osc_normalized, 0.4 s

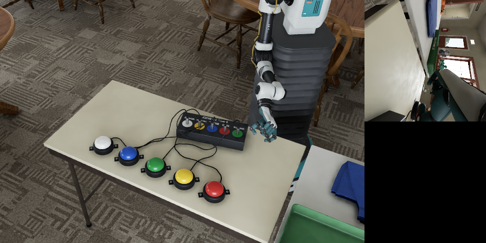R 548 -314 92, 50 -61 -61, 80 60 5, 31, tips 16 16 107, 16 78 108, 7 44 74, -10 40 66, -21 39 60. Base. Camera 1711 -746 1315, -73 6 -68, 8 100 0

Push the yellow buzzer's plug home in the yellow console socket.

[0.133, -0.062, -0.231, 0.088, 0.087, -0.310, 0.36, 0.000, 0.000, 0.000, 0.000, 0.000, 0.000, 0.000, 0.000, 0.000, 0.000, 0.000, 0.000, 0.000, 0.000, 0.000, 0.000, 0.000, 0.000]
